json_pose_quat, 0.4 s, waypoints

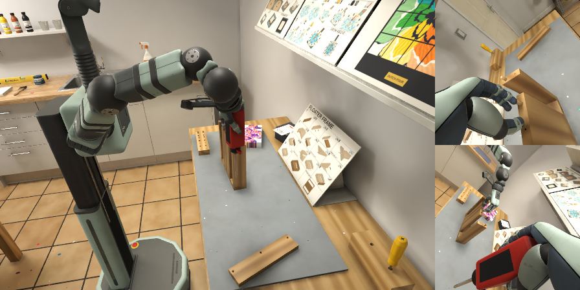R 513 -351 473, 4 14 -99, 34 93 15, 25, tips -17 18 97, 17 51 103, 6 61 105, -12 60 102. L 539 19 266, 0 -1 -100, -55 84 -1, 20, tips 13 -23 104, 20 -57 107, 6 -56 105, -8 -34 56. Base. Camera 446 -994 816, 4 85 -53, 99 -8 -7
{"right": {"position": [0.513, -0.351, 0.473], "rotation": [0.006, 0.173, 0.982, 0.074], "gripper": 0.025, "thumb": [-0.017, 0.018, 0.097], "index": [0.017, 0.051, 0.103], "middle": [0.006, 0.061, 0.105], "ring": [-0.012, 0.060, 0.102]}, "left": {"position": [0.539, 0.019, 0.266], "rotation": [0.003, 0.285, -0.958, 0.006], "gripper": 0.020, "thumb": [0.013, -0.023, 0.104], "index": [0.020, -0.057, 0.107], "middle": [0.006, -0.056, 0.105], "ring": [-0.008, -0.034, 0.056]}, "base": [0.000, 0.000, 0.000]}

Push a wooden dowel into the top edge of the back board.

{"right": {"position": [0.513, -0.352, 0.474], "gripper": 0.010, "thumb": [0.008, 0.064, 0.079], "index": [0.017, 0.030, 0.092], "middle": [0.005, 0.045, 0.099], "ring": [-0.010, 0.051, 0.099]}, "left": {"position": [0.526, 0.016, 0.314], "rotation": [0.002, 0.284, -0.959, -0.005], "thumb": [0.013, -0.023, 0.105], "index": [0.021, -0.057, 0.107], "middle": [0.006, -0.055, 0.105]}, "base": [0.000, 0.000, -0.001]}
